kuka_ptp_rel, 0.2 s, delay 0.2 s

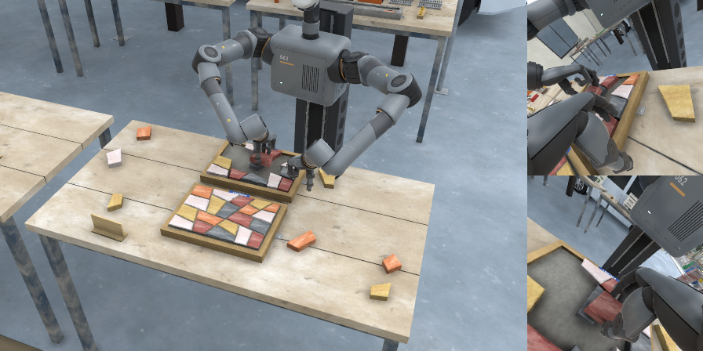R joints 95 32 -102 77 -46 91 46, 426 8 54, 0 0 -100, -99 -10 0, 43, tips 17 16 124, 26 76 125, 6 75 125, -13 42 57. L joints 88 76 -110 93 -35 66 71, 475 196 45, -1 0 -100, 45 89 0, 72, tips 17 -3 124, 28 -91 125, 6 -91 125, -13 -40 66. Torso joints 608. Base. Camera 1748 786 1190, -67 -39 -63, -50 86 0

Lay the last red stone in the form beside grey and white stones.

R: PTP_REL {A1 -0.09, A2 -1.35, A3 0.04, A4 -1.31, A5 0.25, A6 -0.16, A7 0.43}
R: GRIP(28.4)
L: PTP_REL {A1 -0.15, A2 -0.54, A3 0.01, A4 -1.19, A5 0.07, A6 1.42, A7 -1.09}
